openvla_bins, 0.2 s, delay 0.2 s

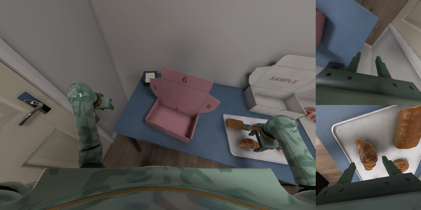R 529 204 578, 20 59 78, 18 -81 56, 78. L -281 17 584, -1 26 96, -100 2 -1, 44. Base. Head 0 55. Camera 653, 0 -57 -82

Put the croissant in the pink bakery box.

128 133 135 128 128 128 181 128 128 128 128 128 128 102 128 128 128 128 128
